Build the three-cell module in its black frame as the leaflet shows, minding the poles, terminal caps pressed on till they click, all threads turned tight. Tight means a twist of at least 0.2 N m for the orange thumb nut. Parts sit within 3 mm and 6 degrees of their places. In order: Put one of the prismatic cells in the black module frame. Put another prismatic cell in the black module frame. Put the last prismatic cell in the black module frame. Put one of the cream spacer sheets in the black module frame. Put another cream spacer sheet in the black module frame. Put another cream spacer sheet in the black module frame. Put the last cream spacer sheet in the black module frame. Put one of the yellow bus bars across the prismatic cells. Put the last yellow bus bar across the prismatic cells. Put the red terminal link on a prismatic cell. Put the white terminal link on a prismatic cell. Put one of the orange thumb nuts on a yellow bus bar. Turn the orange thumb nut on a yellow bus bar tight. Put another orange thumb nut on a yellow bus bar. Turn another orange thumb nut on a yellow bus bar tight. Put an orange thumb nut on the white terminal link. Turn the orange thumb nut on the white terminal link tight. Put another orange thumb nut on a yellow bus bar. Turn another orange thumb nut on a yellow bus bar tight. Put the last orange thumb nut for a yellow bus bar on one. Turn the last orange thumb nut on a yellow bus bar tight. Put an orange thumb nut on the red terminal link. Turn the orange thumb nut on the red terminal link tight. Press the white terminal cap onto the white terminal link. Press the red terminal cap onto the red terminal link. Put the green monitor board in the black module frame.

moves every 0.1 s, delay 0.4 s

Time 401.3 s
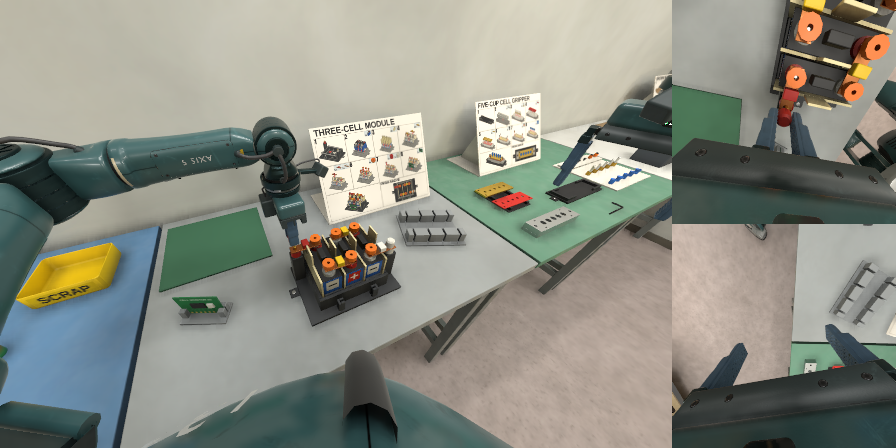C541 R609550324500600500438501579110e629519256 L478588339500600500540500408019e409535309

L500512498
L500512499
L500512499
L500511500500500501500
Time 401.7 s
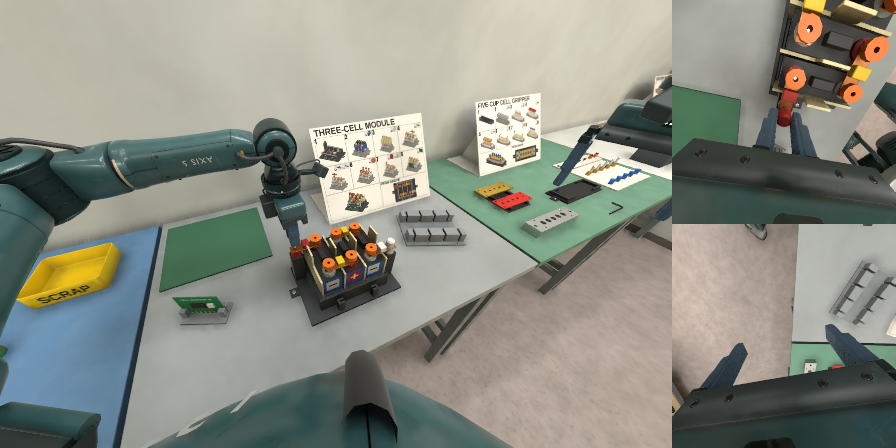C541 R609550324500600500438501579110e629519256 L478589338500600500541500409019e408536309

L500508500
hold
hold
L499503500
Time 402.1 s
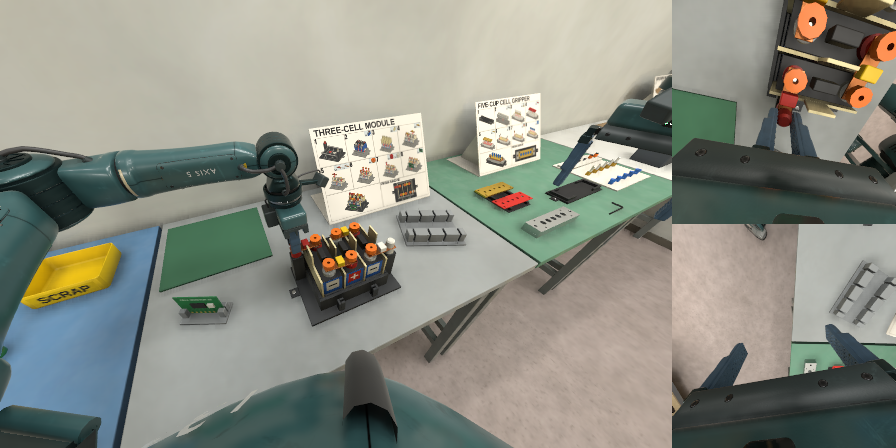C541 R609550324500600500438501579110e629519256 L479593338500600500541500409019e408538309

L499498500
hold
hold
hold
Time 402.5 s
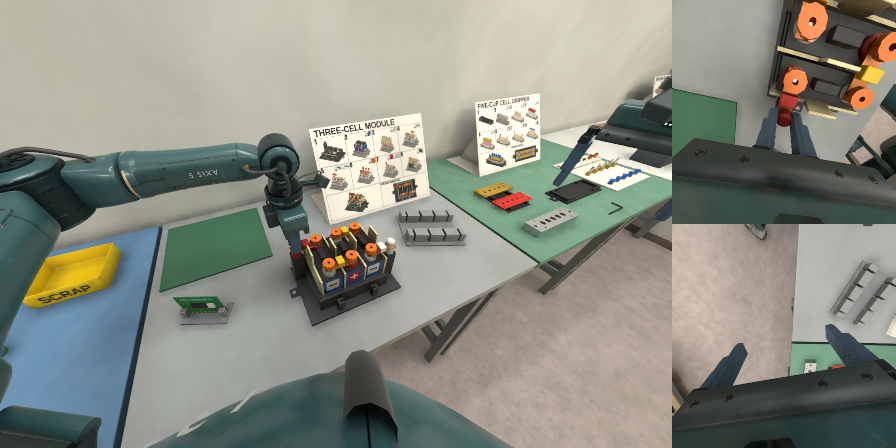C541 R609550324500600500438500579110e629519256 L479594338500600501541501409019e409538309

hold
L500497500500500500510
L499497500500500500509
hold
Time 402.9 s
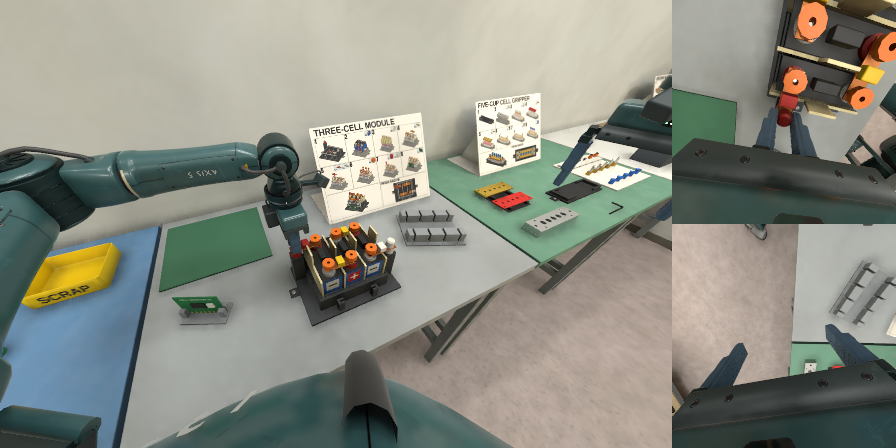C541 R609550324500600500438501579110e629519256 L479593338500600500541501409019e409538309

L500500500
L500498499
L497486498500501500500e497489498
L490476495500503500496e490486494
L474484486500507500500
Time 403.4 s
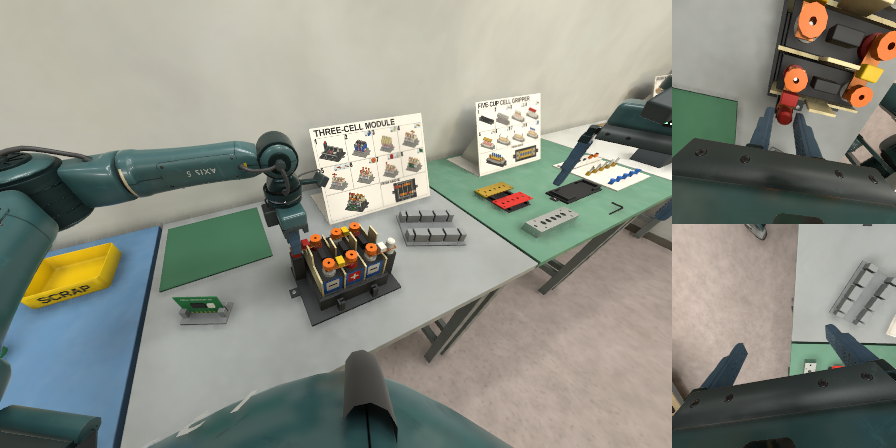C541 R609550324500600500438501579110e629519256 L478593338500600500541501409028e408538309

L457500478500510500500
L448509474500511500500
L448510474500512500500
L449510474499512500500
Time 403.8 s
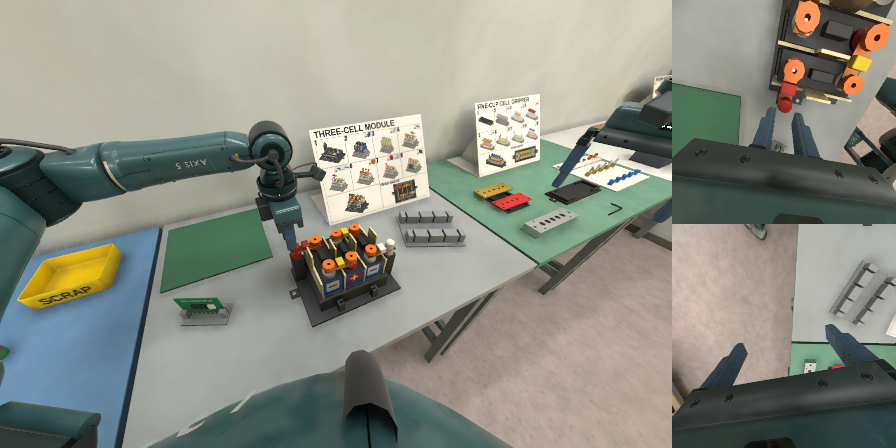C541 R609551324500600500438501579110e629519256 L475587336500600501538501407024e407535308

L448511473499512501500
L448511473500512501500
L451511475500512501500
L462515480499509500500
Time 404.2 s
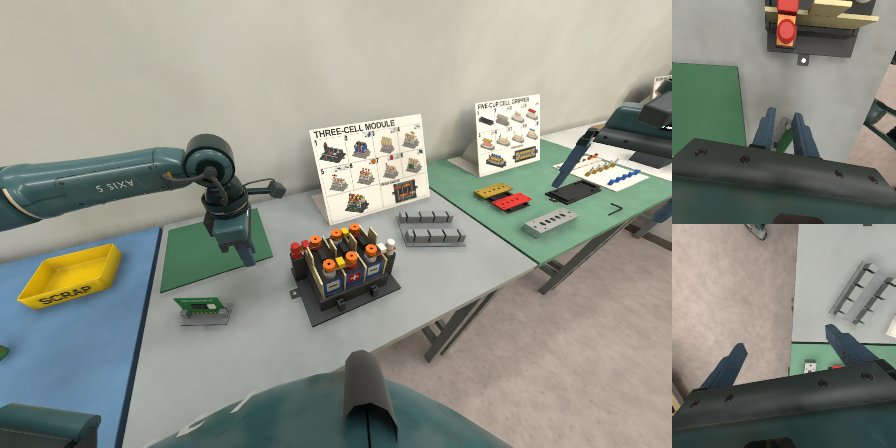C541 R609551324500600500438501579110e629519256 L455591326500600501522501402024e389537294

L475518488500506500500
L488513494
hold
hold
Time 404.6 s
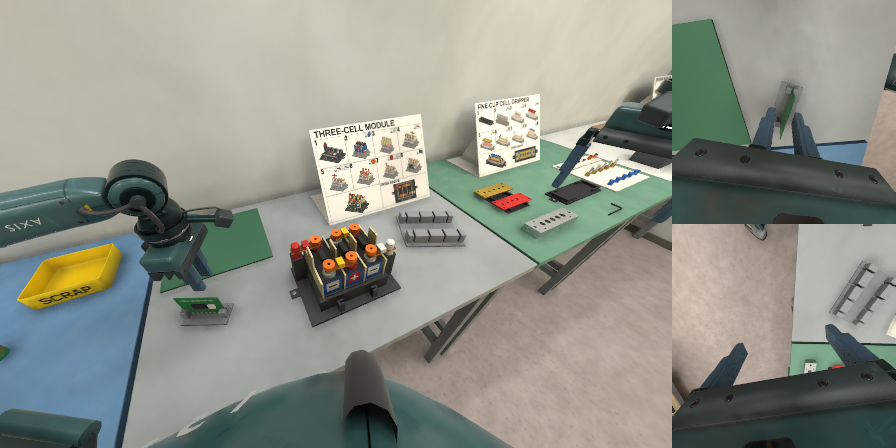C541 R609551324500600500438501579110e629519256 L434595315500600500505500400024e374539272

L500500500
L500502500
L500509500499500501500
L500517500499501501500
L500519500
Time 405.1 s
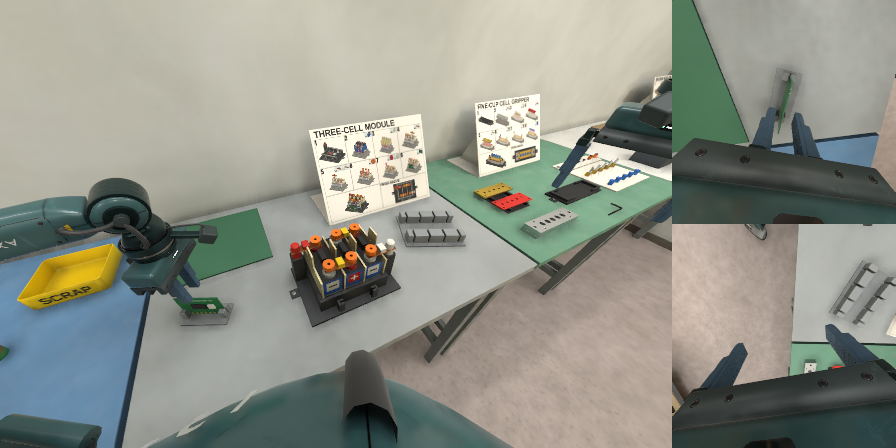C541 R609551324500600500438501579110e629519256 L429600313501600500501500400024e371540264

L500517499
L500509500
L500503500500500500476
hold
